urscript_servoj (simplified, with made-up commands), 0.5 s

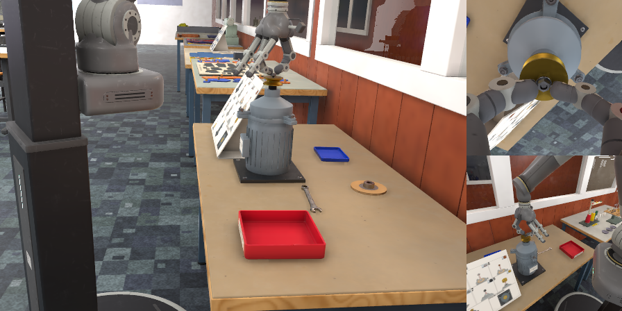R joints -34 24 -40 108 2 63 142, 562 4 316, 1 1 -100, -100 -9 -1, 12, tips 0 -19 158, 30 125 157, 0 17 160, -30 122 160. Torso joints 763. Base. Camera -317 -1035 488, 55 77 -31, 82 -57 4
servoj([-0.5850, 0.4152, -0.7004, 1.8916, 0.0338, 1.1080, 2.4790])
rq_move(234)
set_thumb([0.000, -0.019, 0.158])
set_index([0.030, 0.125, 0.157])
set_middle([0.000, 0.017, 0.160])
set_ring([-0.030, 0.122, 0.160])
set_torso([0.763])
set_base([0.000, 0.000, 0.0000])

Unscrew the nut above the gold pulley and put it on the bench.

servoj([-0.5838, 0.4156, -0.6991, 1.8914, 0.0332, 1.1075, 2.4761])
rq_move(255)
set_thumb([0.000, -0.014, 0.157])
set_index([0.030, 0.123, 0.158])
set_middle([0.000, 0.008, 0.158])
set_ring([-0.030, 0.123, 0.158])
set_base([0.000, 0.000, -0.0001])
